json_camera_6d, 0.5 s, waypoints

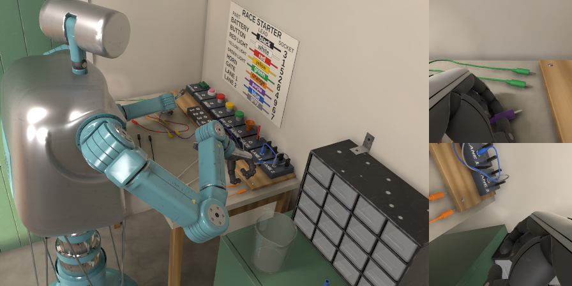R 95 126 1331, 18 95 26, 79 -30 54, 12, tips 18 28 107, 17 66 108, 6 44 75. L -220 -143 1900, 25 39 88, 82 39 -41, 0, tips 18 -35 106, 19 -56 107, 7 -44 68. Base. Camera 994, 9 -81 -58
{"right": {"position": [0.095, 0.126, 1.331], "rotation": [-0.588, -0.112, 0.801, 0.789, -0.295, 0.538], "gripper": 0.012, "thumb": [0.018, 0.028, 0.107], "index": [0.017, 0.066, 0.108], "middle": [0.006, 0.044, 0.075]}, "left": {"position": [-0.220, -0.143, 1.900], "rotation": [0.506, -0.833, 0.224, 0.824, 0.391, -0.410], "gripper": 0.000, "thumb": [0.018, -0.035, 0.106], "index": [0.019, -0.056, 0.107], "middle": [0.007, -0.044, 0.068]}, "base": [0.000, 0.000, 0.000]}

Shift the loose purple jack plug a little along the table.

{"right": {"position": [0.096, 0.126, 1.331], "rotation": [-0.588, -0.112, 0.801, 0.789, -0.295, 0.538], "gripper": 0.012, "thumb": [0.017, 0.027, 0.106], "index": [0.017, 0.066, 0.108], "middle": [0.006, 0.044, 0.075]}, "left": {"position": [-0.215, -0.147, 1.889], "rotation": [0.506, -0.833, 0.224, 0.824, 0.390, -0.410], "gripper": 0.000, "thumb": [0.019, -0.041, 0.103], "index": [0.020, -0.048, 0.104], "middle": [0.007, -0.045, 0.063]}, "base": [0.000, 0.000, 0.000]}
